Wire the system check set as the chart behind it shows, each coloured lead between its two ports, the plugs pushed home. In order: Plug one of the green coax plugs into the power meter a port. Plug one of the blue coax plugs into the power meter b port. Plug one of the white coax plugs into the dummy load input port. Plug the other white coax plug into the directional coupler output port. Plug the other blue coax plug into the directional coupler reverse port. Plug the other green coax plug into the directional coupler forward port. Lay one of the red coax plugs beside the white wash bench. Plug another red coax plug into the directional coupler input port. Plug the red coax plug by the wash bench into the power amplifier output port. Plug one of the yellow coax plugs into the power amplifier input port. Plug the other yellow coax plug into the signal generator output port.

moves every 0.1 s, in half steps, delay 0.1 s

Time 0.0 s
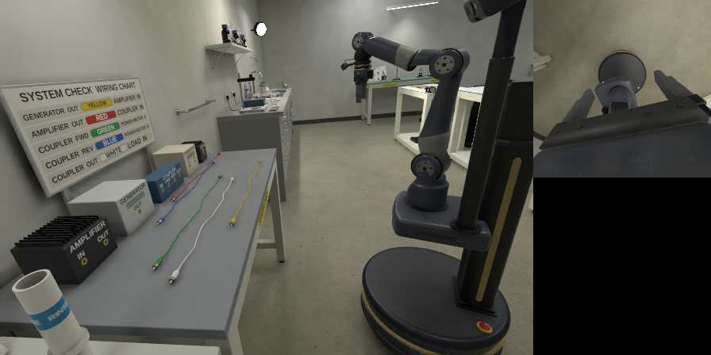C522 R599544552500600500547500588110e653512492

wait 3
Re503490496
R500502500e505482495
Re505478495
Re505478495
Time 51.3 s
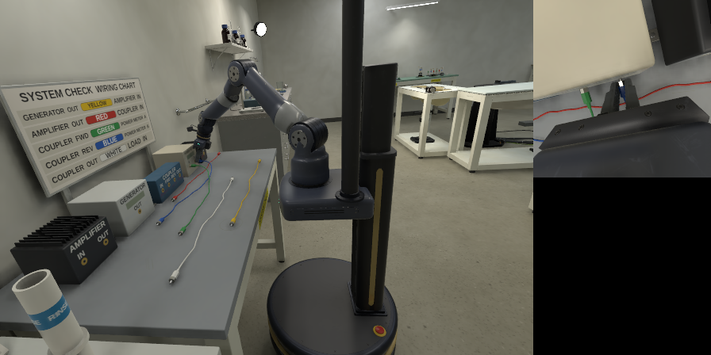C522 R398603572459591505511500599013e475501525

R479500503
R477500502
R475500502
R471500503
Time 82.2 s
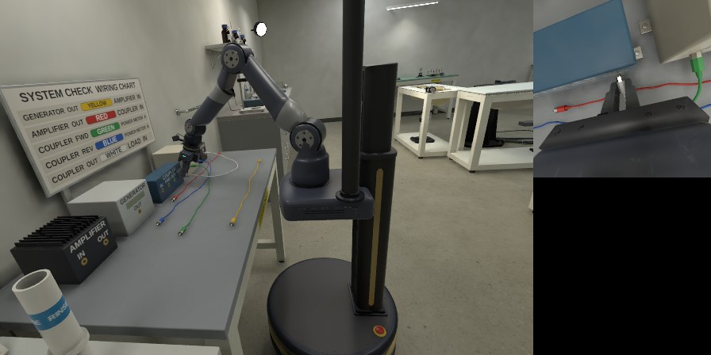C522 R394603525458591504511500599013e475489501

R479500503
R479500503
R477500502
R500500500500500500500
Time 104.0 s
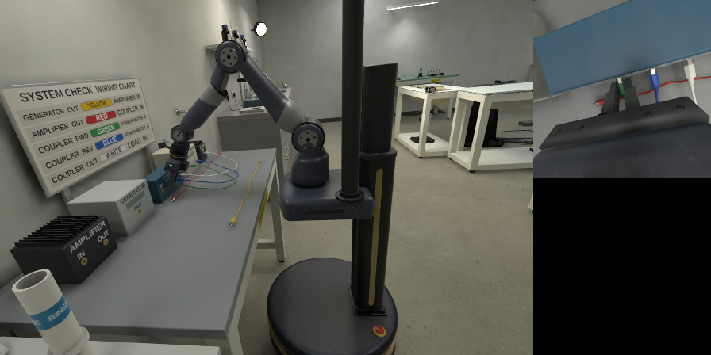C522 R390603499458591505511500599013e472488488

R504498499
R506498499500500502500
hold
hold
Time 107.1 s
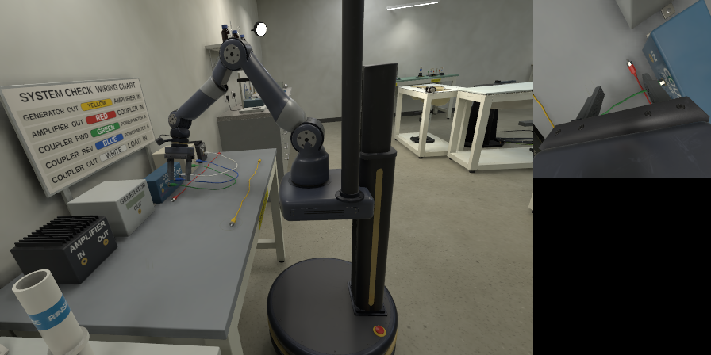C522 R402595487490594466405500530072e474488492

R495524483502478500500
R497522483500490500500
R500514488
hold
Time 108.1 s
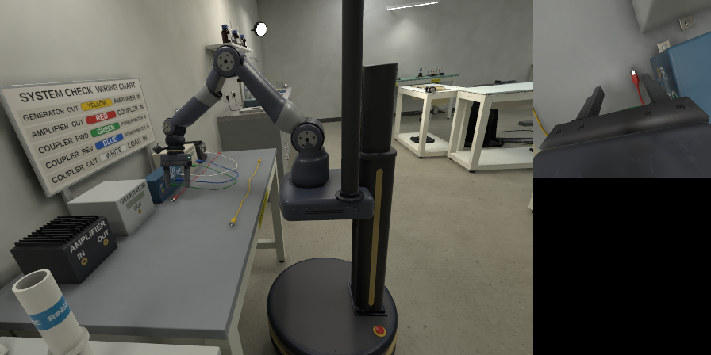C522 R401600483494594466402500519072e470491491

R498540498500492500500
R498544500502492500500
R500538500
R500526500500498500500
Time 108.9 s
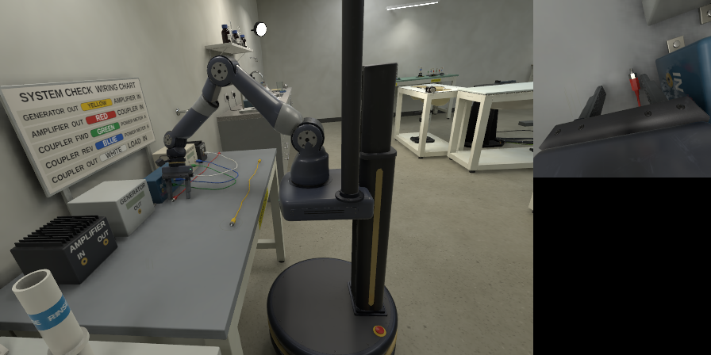C522 R400612483496594466401500513066e463498492

R502500500500500500460
R502498500500500500460
R502498500500500500460
R502500500500500500460
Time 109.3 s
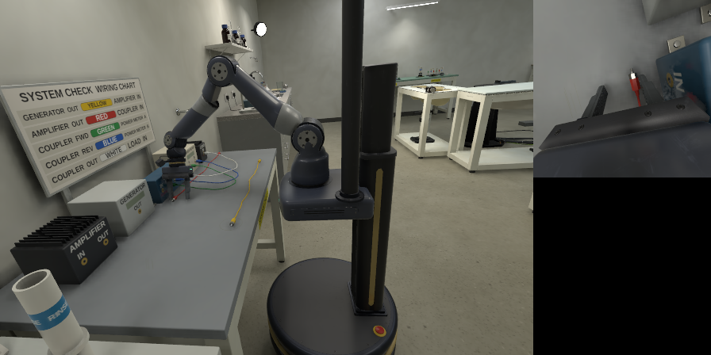C522 R400612483495594466401500513050e463498492

R502500500500500500460
R502498500500500500463
hold
hold
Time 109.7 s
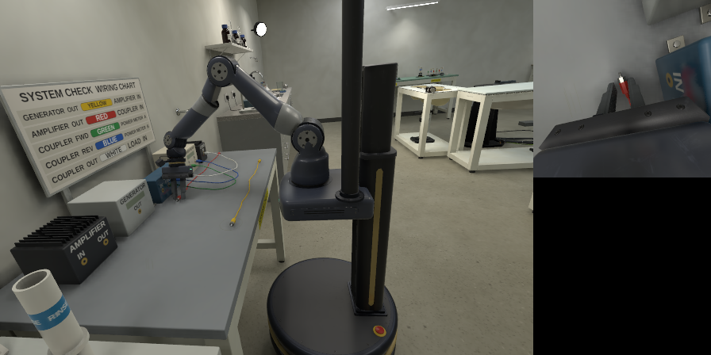C522 R400612483496594466401500513014e463498492

hold
hold
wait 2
R503494482500498502500
R504488462500496502500
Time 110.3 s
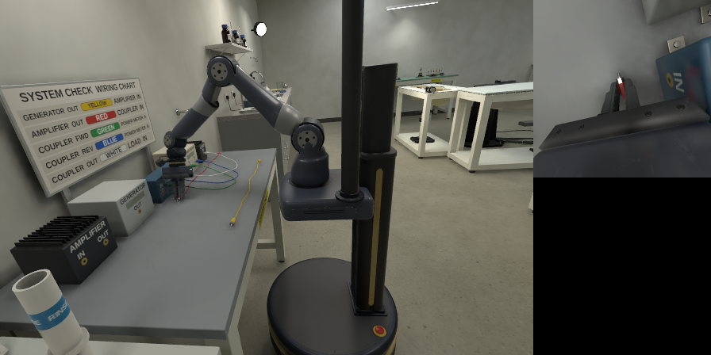C522 R400612482495594466401500513013e463498491

R506484440500492500500
R507482424500490500500
R512482405500486500500
R518486393500484500500
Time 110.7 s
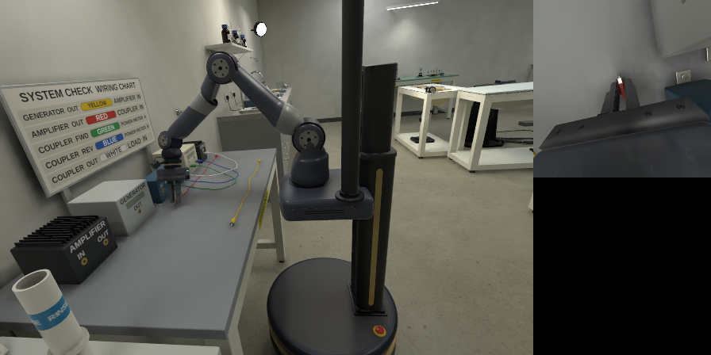C522 R401609468497594466400500507013e464496485

R523488384498482500500
R528490383498480500500
R536494382500482500500
R542496383500484500500
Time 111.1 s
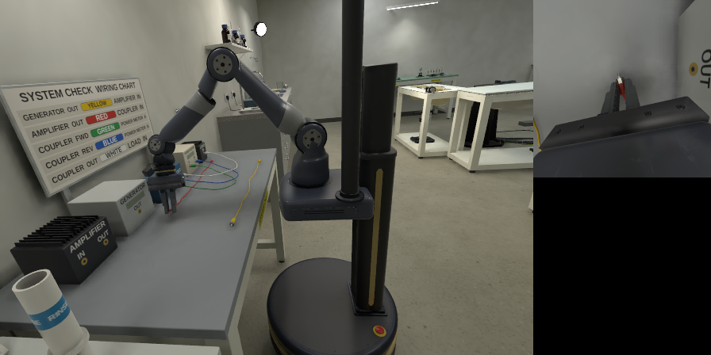C522 R408607440503594467400500491013e467493469

R549494387498486500500
R553494387498486500500
R557496388498488500500
R557496392498488500500
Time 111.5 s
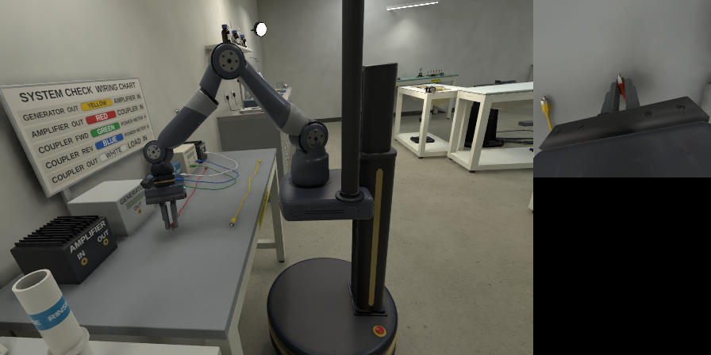C522 R417606418506594467402500482013e471492460

R561496391498488500500
R563496391500488500500
R564498395500490500500
R562498395498490500500
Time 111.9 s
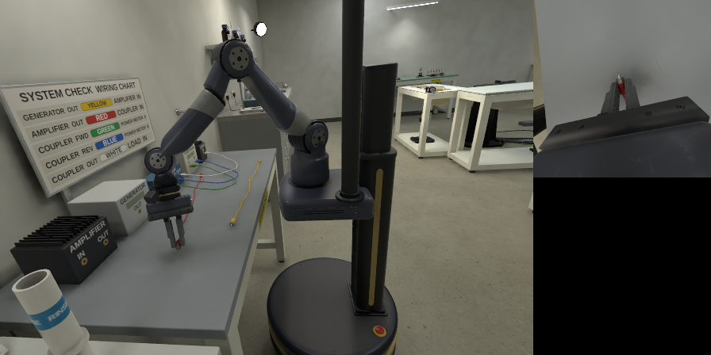C522 R430606394509594468404500474013e476492447

R562496395498490500500
R565496393498490500500
R566498396498490500500
R564498397500490502500
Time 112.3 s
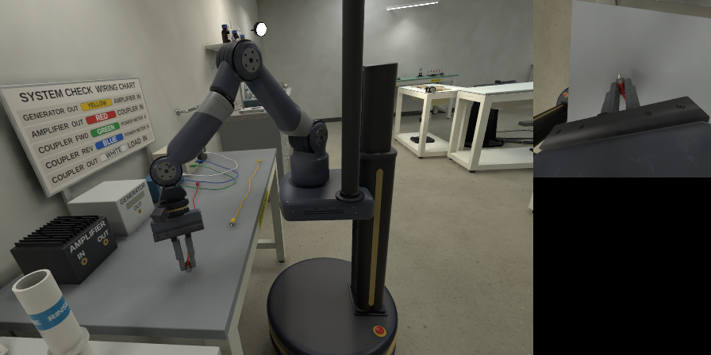C522 R446606368512594468406500466013e484495433

R556498408500492502500
R547502425498494500500
R532510453498496500500
R515518480
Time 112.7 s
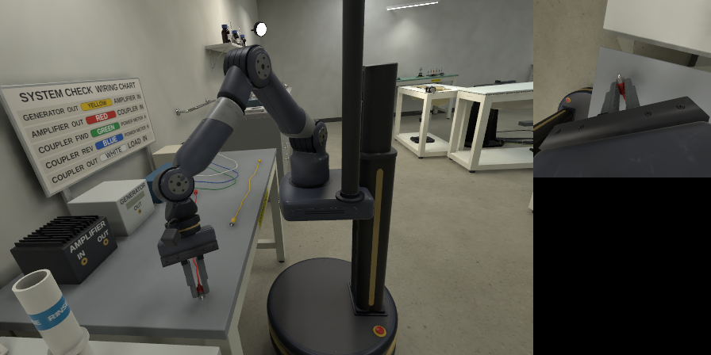C522 R456607352513594469408500461013e489500424

R505512497498498500500
hold
hold
R500498502
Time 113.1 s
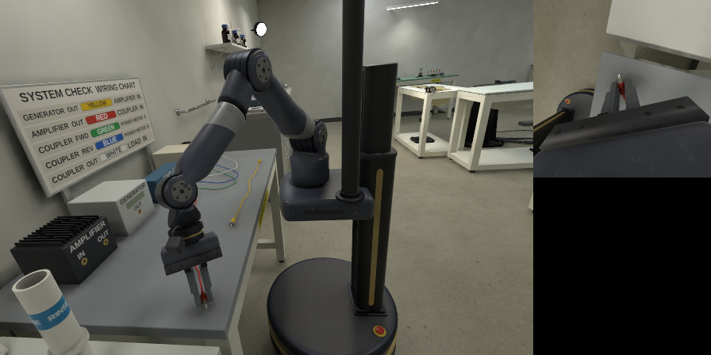C522 R456609351513594468408499460013e488501423

hold
hold
R500498502
hold
R500498502
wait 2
R502500500
R505500497502500500500
R507500495
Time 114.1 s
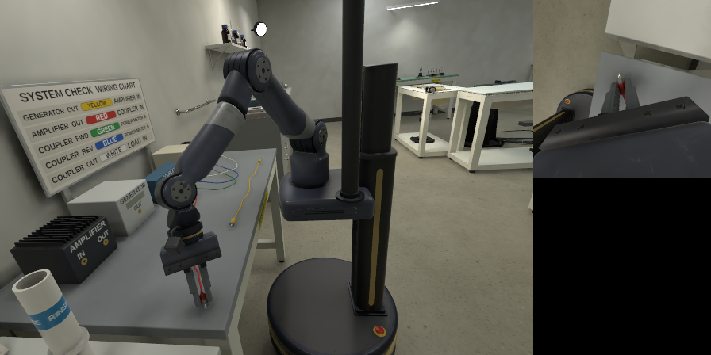C522 R456609351513594468408500460013e488501423

R509502495
R507502495
R507500493
R507500493
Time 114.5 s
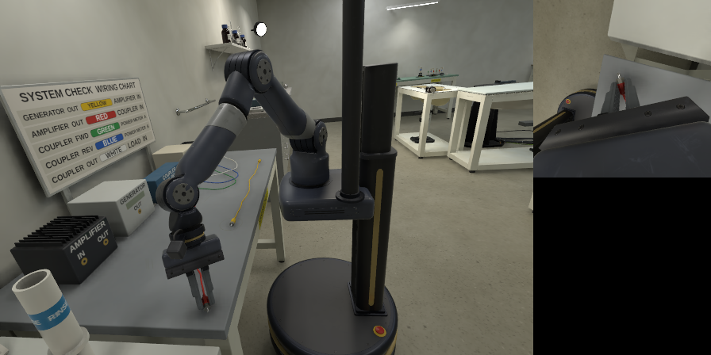C522 R458610349513594469408500460013e489502421

R507502493
R507502493
R507502495
R507500495
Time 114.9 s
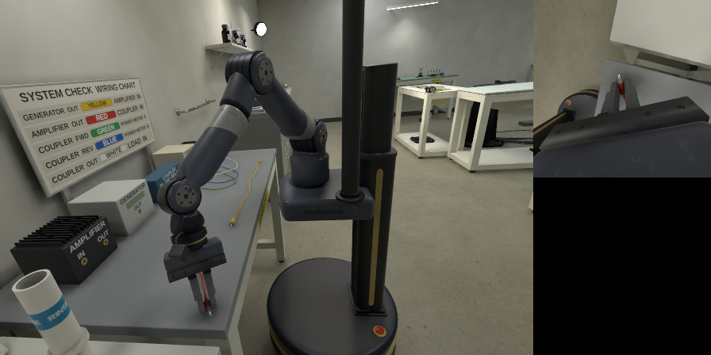C522 R459610348513594469408500460013e489502421

R507500495
R507502495
R504504499
R502504500
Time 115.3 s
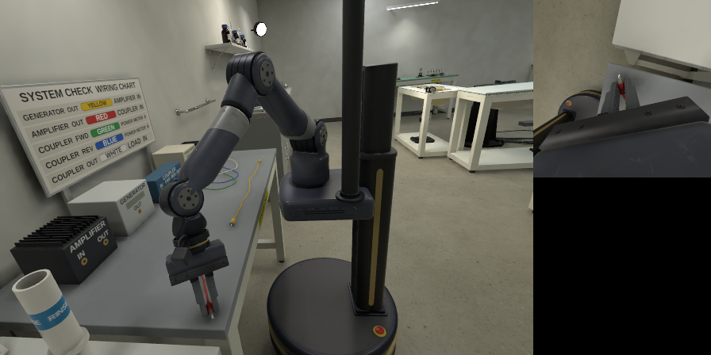C522 R460611346513594469408500460013e490503420

R500504502
R500504502
R500504502
R502498502
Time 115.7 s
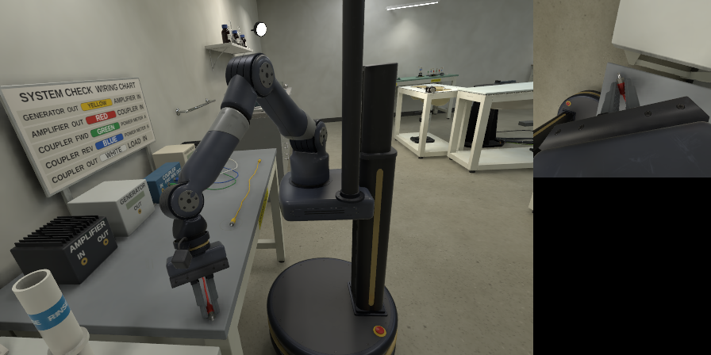C522 R460612346513594469408500460013e490504419

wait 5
R500498502500500500515
hold
hold
hold
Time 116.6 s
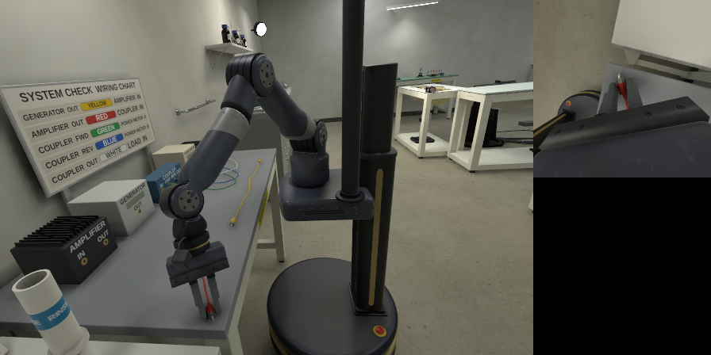C522 R460612346513594469408500460023e490504419

hold
R499484508
R495468515498502500500
R488456535498516500500
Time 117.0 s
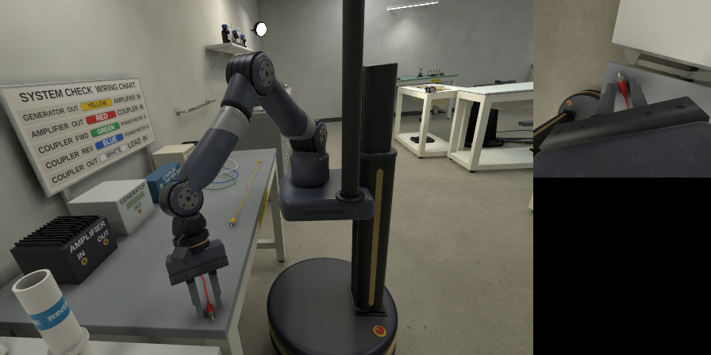C522 R460610347513594469408500460028e490503420

R481458552500530500500
R477466567500544500500
R471476574498554500500
R471482578498556500500
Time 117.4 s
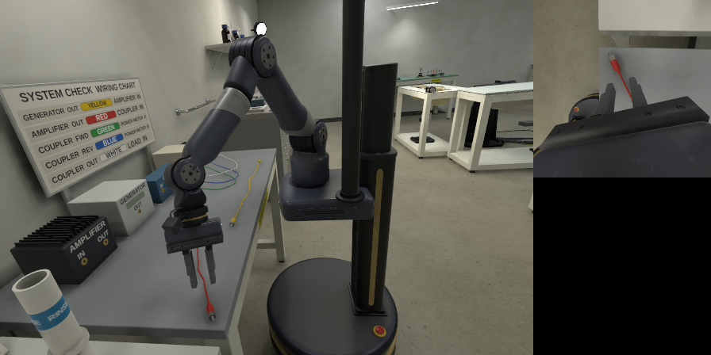C522 R454602361503594465400500491028e492491432

R473484579498556500500
R473484579498558500500
R470482580498558502500
R470482582500558502500
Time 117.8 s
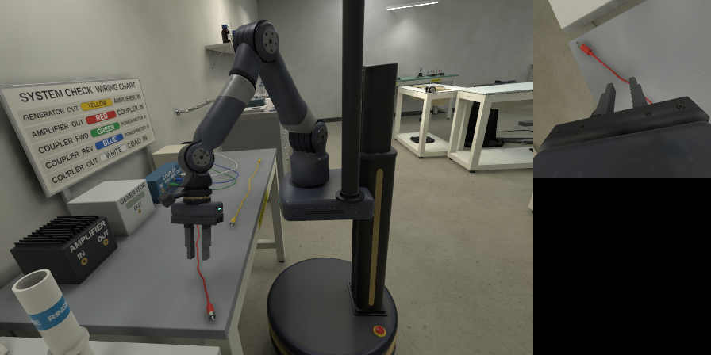C522 R448598378488593465406500533028e495483442

R472484583500558500500
R470486582500558500500
R470486584500558502500
R472486584500558502500
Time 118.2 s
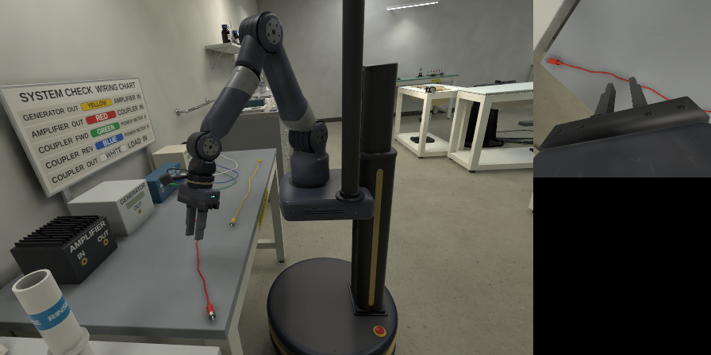C522 R441595396474593473429500570028e499478450

R472488583500558502500
R472490583499558504500
R473492587500558502500
R473492587500558502500
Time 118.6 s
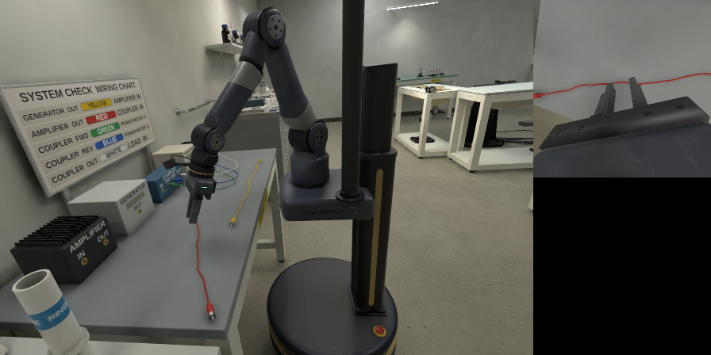C522 R436593411464592484459500591028e500476455

R473492587502560502500
R476494585502558502500
R476496585502558502500
R476498585502558502500
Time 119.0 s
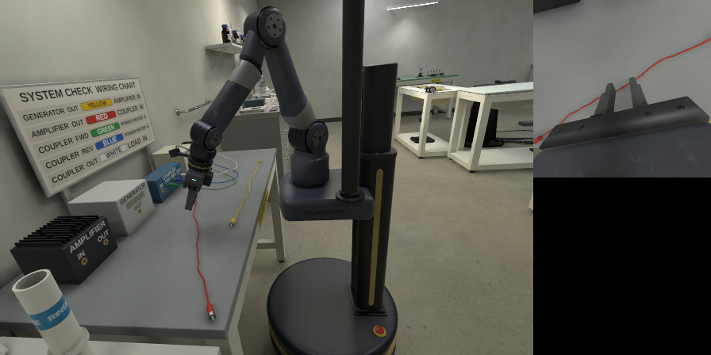C522 R430592429460592500502500600028e501475459

R477500587501558504500
R480500586501558504500
R479502588502560502500
R478502585502558502500
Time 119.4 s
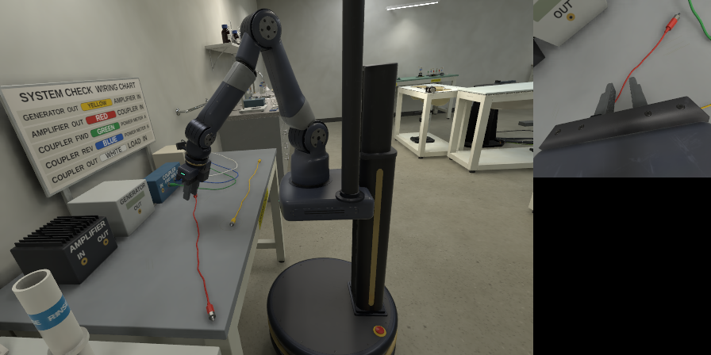C522 R425592448463591518544500590028e498475462

R480502586502558502500
R482502584502556502500
R482502584502558502500
R482504584502558500500
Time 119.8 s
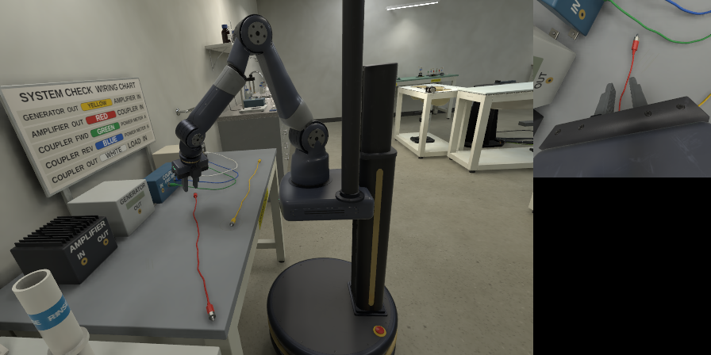C522 R420593468475590535581500559028e490478466

R482504580502556500500
R485510575502548502500
R489516563502536502500
R492522545502522500500
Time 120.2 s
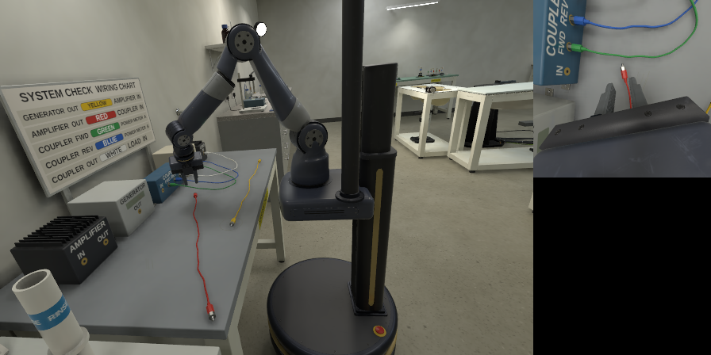C522 R417596484489590542597500526028e481482470

R493522527
R498514514
R501504504
hold
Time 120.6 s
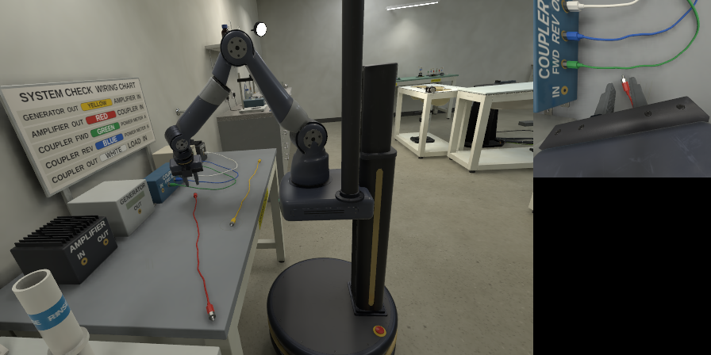C522 R416599487490590543597500522028e478484471

hold
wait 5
R502512500
R502528498500498500500
R502540498500496500500
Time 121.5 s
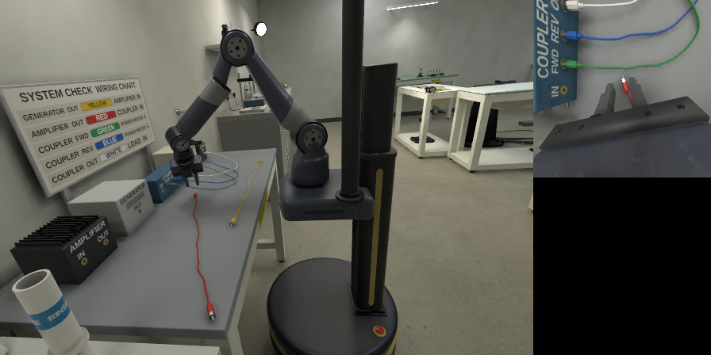C522 R416600487490590543597500523028e478484471

R502546498498496500500
R500540500
R500528502500498502500
R500516500
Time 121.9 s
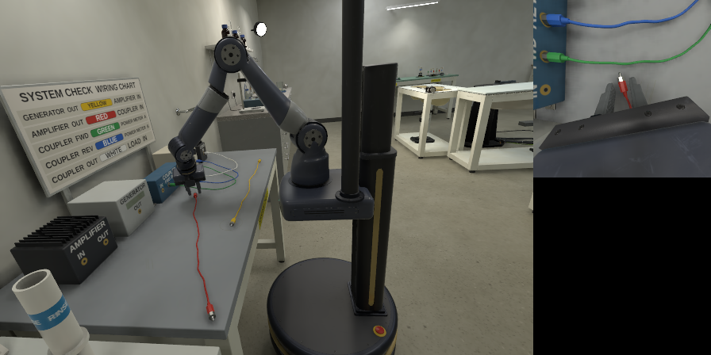C522 R416609487490590542597500525028e472489470

R502508500
R502504500
hold
R502500500500500500472
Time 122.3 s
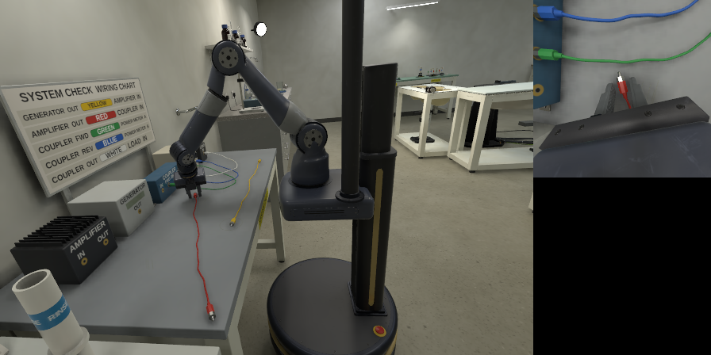C522 R416612487488590542597500525028e471490470

hold
hold
hold
hold
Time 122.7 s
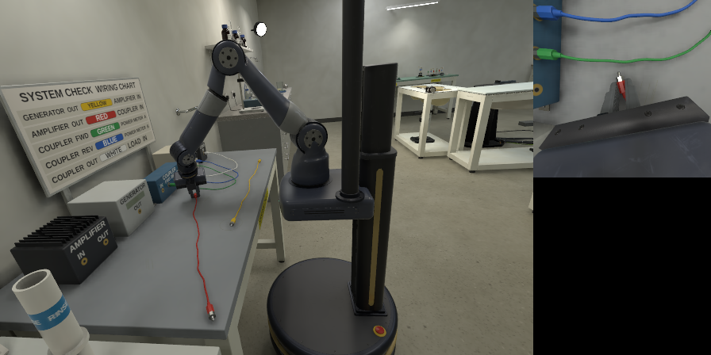C522 R416612487489590542597500525013e471490470

R500500502
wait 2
R502482502
R500462502500498500500
R496446499500486500500
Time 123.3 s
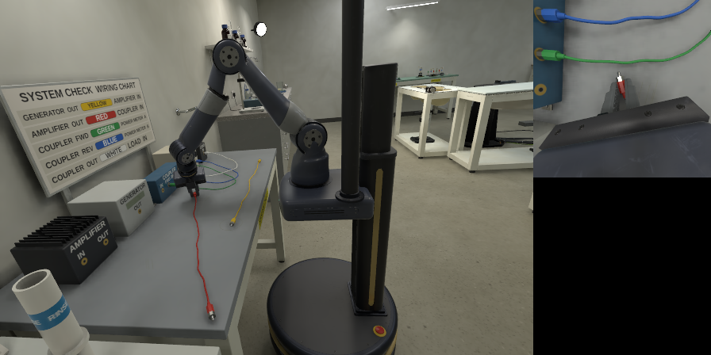C522 R416608487488590542597500526013e473488470

R490440496500472500500
R485454493500458500500
R479472492500446498500
R477486492500442498500
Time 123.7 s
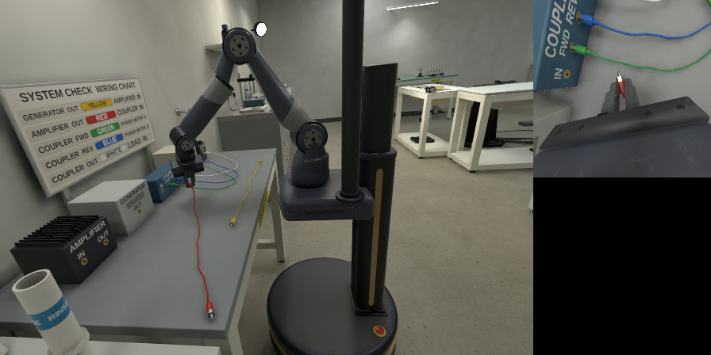C522 R412599485477590537585500553013e481482472

R477488490500442500500
R480492488500442500500
R480496488500440500500
R480500488500442500500
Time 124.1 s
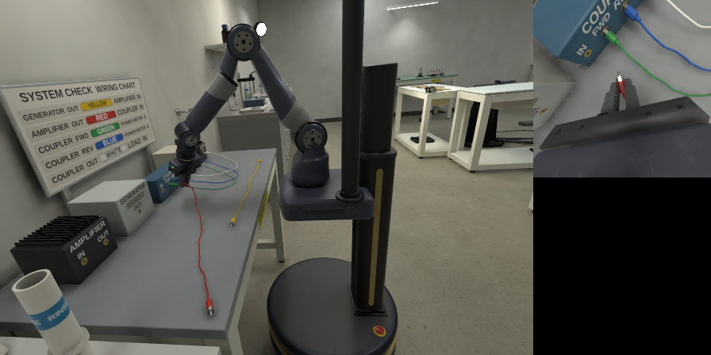C522 R408597483465590526558500581013e483480474

R482502489500444500500
R479506490498448500500
R477508494498454500500
R469512501500470500500
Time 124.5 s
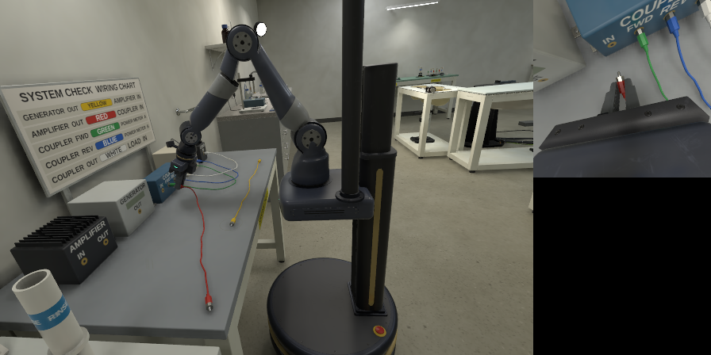C522 R403598481457590509522500598013e483480477

R466518507500486500500
R468518509
R476512508
R489506504
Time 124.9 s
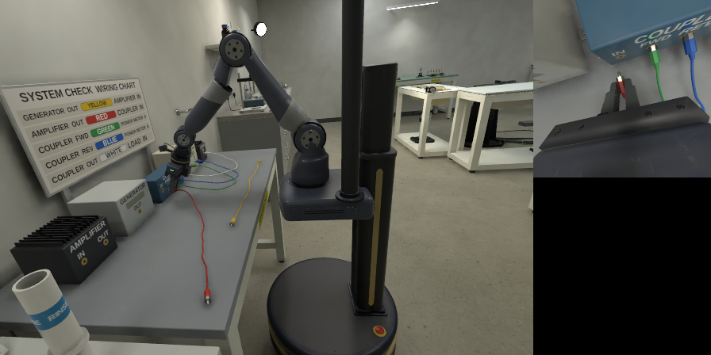C522 R395602482457590505512500599013e476485479

hold
hold
hold
R500498502
R497498506
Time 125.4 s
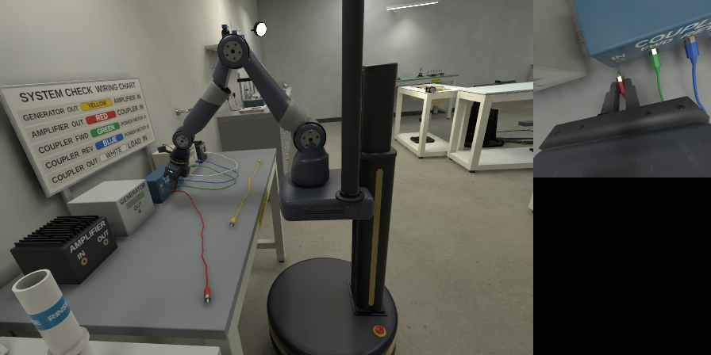C522 R395603482456590505512500599013e476485479

R494498509
R494498511
R494500509
R494500509
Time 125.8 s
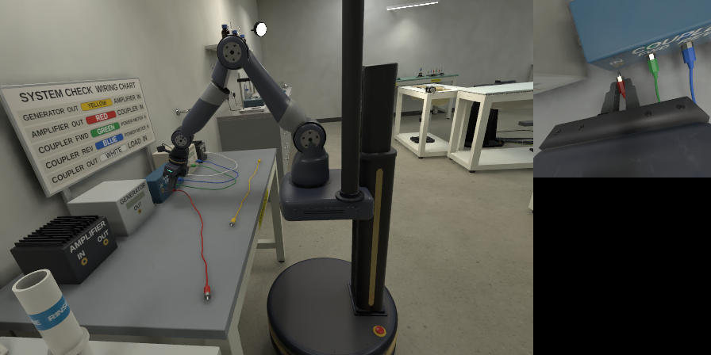C522 R393603484456590505512500599013e475486480

R493498507
R491498505
R489498502
R489498502
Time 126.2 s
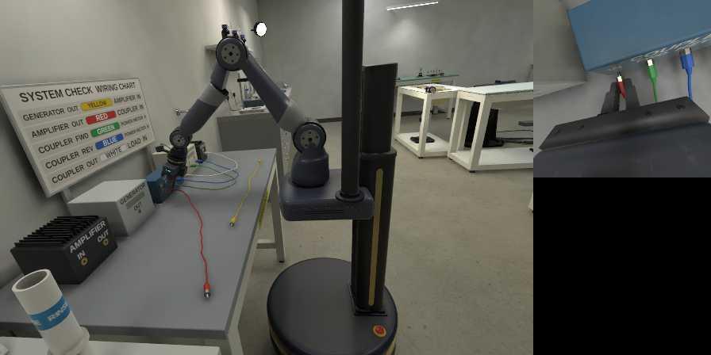C522 R391603485457590505512500599013e474487481

R491498503
R488500502
R486500502
R483500503
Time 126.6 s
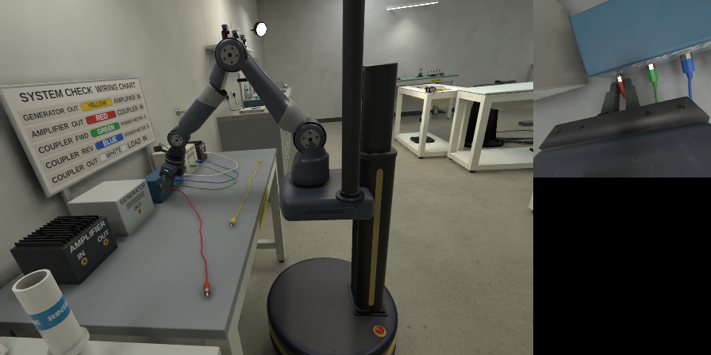C522 R390602485457590505512500599013e473488481

R481500503
R477500504
R479500503
R475500504
